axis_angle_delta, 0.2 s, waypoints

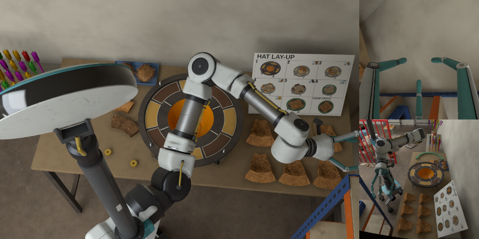R -301 -743 464, -51 -79 -32, -77 25 59, 80, tips 0 -47 200, 40 23 199, -40 23 199. Base. Camera -358 68 1748, 37 -30 -88, -67 -75 -2

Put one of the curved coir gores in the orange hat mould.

position: 0.8 0.6 -1.3; rotation: 0.03 -1.00 0.00 3.3; gripper: 7.9; thumb: 0.0 0.0 0.0; index: 0.0 0.0 0.0; middle: 0.0 0.0 0.0
